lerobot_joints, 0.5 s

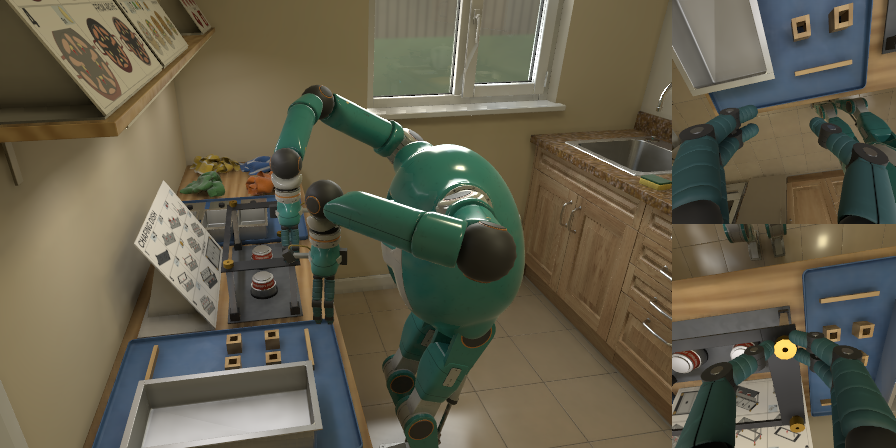R joints 134 25 -103 83 -51 70 167, 413 88 188, -1 1 -100, 7 100 1, 17, tips 0 -18 146, 12 14 146, -12 18 147. L joints 86 98 -60 122 -72 93 -58, 359 342 200, 1 1 -100, -25 -97 -1, 57, tips 0 38 145, 12 -37 147, -12 -37 147. Torso joints 473. Base. Camera 456 1148 775, -13 -89 -43, -99 15 -1
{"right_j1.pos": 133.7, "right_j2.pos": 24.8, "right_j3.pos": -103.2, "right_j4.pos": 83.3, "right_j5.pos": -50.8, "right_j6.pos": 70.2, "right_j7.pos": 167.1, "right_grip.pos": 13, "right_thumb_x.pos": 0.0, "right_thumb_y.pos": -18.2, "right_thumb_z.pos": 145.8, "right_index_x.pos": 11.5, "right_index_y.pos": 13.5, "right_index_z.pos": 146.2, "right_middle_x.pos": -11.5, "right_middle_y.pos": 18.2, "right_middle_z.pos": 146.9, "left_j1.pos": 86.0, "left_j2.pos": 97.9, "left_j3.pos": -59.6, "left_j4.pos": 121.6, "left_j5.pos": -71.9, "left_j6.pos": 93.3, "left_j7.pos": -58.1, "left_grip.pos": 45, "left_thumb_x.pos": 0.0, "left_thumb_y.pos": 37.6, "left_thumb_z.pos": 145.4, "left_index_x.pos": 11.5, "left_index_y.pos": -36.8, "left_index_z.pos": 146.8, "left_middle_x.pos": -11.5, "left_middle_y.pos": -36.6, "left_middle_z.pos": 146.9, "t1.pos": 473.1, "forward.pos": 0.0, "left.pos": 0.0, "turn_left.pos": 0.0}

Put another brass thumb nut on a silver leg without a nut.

{"right_j1.pos": 129.2, "right_j2.pos": 25.5, "right_j3.pos": -97.0, "right_j4.pos": 82.5, "right_j5.pos": -56.7, "right_j6.pos": 74.5, "right_j7.pos": 133.4, "right_grip.pos": 25, "right_thumb_x.pos": 0.0, "right_thumb_y.pos": -24.9, "right_thumb_z.pos": 145.4, "right_index_x.pos": 11.5, "right_index_y.pos": 24.6, "right_index_z.pos": 146.5, "right_middle_x.pos": -11.5, "right_middle_y.pos": 23.6, "right_middle_z.pos": 147.0, "left_j1.pos": 86.0, "left_j2.pos": 97.9, "left_j3.pos": -59.6, "left_j4.pos": 121.7, "left_j5.pos": -71.9, "left_j6.pos": 93.3, "left_j7.pos": -58.1, "left_grip.pos": 46, "left_thumb_x.pos": 0.0, "left_thumb_y.pos": 37.8, "left_thumb_z.pos": 145.4, "left_index_x.pos": 11.5, "left_index_y.pos": -37.6, "left_index_z.pos": 146.8, "left_middle_x.pos": -11.5, "left_middle_y.pos": -37.0, "left_middle_z.pos": 147.0, "t1.pos": 473.0, "forward.pos": 0.1, "left.pos": 0.1, "turn_left.pos": 0.0}
